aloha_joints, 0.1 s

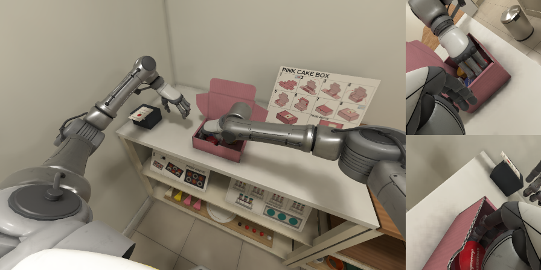R joints 82 15 -87 83 74 -38 -4, 624 218 892, 20 0 -98, -1 100 0, 52, tips 13 15 134, 25 83 136, 7 84 136, -11 77 132. L joints 37 56 -9 89 94 -93 -68, 650 415 981, 21 1 -98, -1 100 0, 76, tips 11 -5 134, 25 -97 136, 7 -97 136, -11 -98 131. Torso joints 729. Base. Head 25 43. Camera 132 37 1432, 66 30 -69, 42 -91 0
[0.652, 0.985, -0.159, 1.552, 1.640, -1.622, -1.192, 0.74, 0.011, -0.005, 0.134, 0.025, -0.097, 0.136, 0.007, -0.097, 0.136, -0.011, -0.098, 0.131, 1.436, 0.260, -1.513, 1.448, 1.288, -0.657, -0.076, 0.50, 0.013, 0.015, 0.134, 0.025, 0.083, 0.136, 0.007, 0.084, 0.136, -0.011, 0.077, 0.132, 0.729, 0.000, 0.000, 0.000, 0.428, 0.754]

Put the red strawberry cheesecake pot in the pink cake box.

[0.652, 0.985, -0.158, 1.551, 1.641, -1.622, -1.193, 0.74, 0.011, -0.004, 0.134, 0.025, -0.097, 0.136, 0.007, -0.097, 0.136, -0.011, -0.099, 0.131, 1.428, 0.256, -1.517, 1.442, 1.278, -0.650, -0.077, 0.51, 0.013, 0.015, 0.134, 0.025, 0.083, 0.136, 0.007, 0.085, 0.135, -0.011, 0.079, 0.132, 0.729, 0.000, 0.000, 0.000, 0.426, 0.755]
